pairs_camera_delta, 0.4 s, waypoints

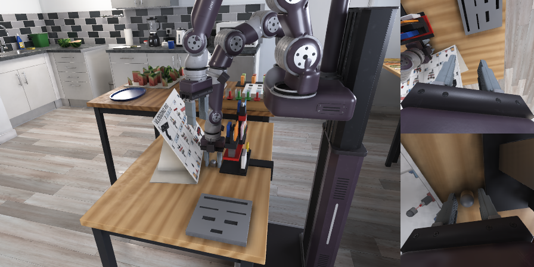R 56 128 1100, 4 90 43, 96 8 -26, 43. L -8 -47 786, 3 90 43, -64 35 -69, 46. Base. Camera 607, -3 -90 -43

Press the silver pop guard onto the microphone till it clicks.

R: position x=+0 y=+0 z=+0 rotation rx=+0.3 ry=-0.2 rz=+0.4 grip=-40 | L: position x=+0 y=+0 z=+0 | base forward=+0 left=+0 turn_left=+0.0
